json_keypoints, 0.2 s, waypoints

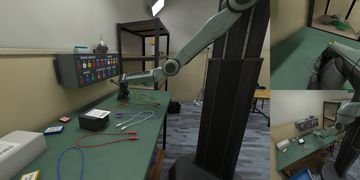R 228 -717 798, 15 -37 -91, -92 -38 0, 9, tips 23 36 128, 24 76 131, 8 53 90, -14 48 80. Base. Camera 868 90 1173, -69 -67 -28, -69 73 -3
{"arm": {"points": [209.2, -672.1, 907.4, 241.1, -711.3, 797.6, 214.2, -722.4, 797.6], "thumb": [22.6, 36.1, 128.2], "index": [23.8, 76.1, 130.5], "middle": [7.8, 52.6, 89.5], "ring": [-13.6, 48.3, 79.9]}, "base": [0.0, 0.0, 0.000]}

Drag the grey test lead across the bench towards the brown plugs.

{"arm": {"points": [209.2, -672.1, 906.6, 238.3, -712.4, 796.7, 216.8, -721.3, 796.8], "thumb": [22.4, 40.1, 128.3], "index": [23.8, 71.1, 130.5], "middle": [7.8, 52.7, 89.5], "ring": [-13.7, 48.3, 79.9]}, "base": [0.1, 0.0, 0.000]}
